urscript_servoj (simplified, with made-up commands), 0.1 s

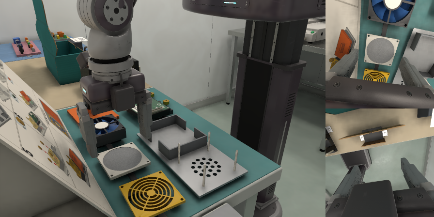R joints 43 12 39 96 0 34 -43, 322 -433 1059, 0 0 -100, 0 -100 0, 94. L joints 5 68 6 68 0 39 85, 564 236 915, 0 0 -100, -100 -1 0, 94. Torso joints 837. Base. Camera 698 618 1173, -46 -77 -45, -85 52 -2
right: servoj([0.7521, 0.2105, 0.6730, 1.6704, 0.0003, 0.5878, -0.7524])
right: rq_move(0)
left: servoj([0.0952, 1.1897, 0.0999, 1.1822, 0.0046, 0.6723, 1.4840])
left: rq_move(0)
set_torso([0.837])
set_base([0.000, 0.000, 0.0000])

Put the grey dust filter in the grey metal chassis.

right: servoj([0.7515, 0.2110, 0.6728, 1.6698, 0.0001, 0.5882, -0.7516])
left: servoj([0.0927, 1.2267, 0.1034, 1.1565, 0.0046, 0.6579, 1.4863])
set_base([0.000, 0.000, -0.0002])
